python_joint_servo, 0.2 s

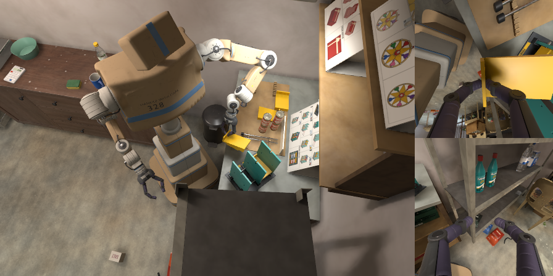R joints -35 0 2 112 -9 -19 85, 334 -250 990, 85 11 -52, 17 -98 6, 40, tips 0 -29 146, 0 28 147. L joints 46 64 -98 128 -31 -42 -31, 233 258 984, 24 -25 -94, 89 44 11, 0, tips 0 8 145, 0 -8 145. Torso joints 741. Base. Camera 745 -182 2306, -38 22 -90, 53 85 -1
right.servo_j([-0.603, -0.002, 0.030, 1.952, -0.152, -0.325, 1.483])
right.gripper.move(0.040)
right.move_thumb(0.000, -0.029, 0.146)
right.move_index(0.000, 0.028, 0.147)
left.servo_j([0.800, 1.124, -1.709, 2.232, -0.543, -0.728, -0.547])
left.gripper.move(0.000)
left.move_thumb(0.000, 0.008, 0.145)
left.move_index(0.000, -0.008, 0.145)
torso.move(0.741)
base.move(0.000, 0.000, 0.000)

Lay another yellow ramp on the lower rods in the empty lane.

right.move_thumb(0.000, -0.028, 0.146)
right.move_index(0.000, 0.028, 0.146)
left.servo_j([0.820, 1.020, -1.727, 2.189, -0.643, -0.809, -0.584])
left.move_thumb(0.000, -0.019, 0.128)
left.move_index(0.000, 0.030, 0.119)
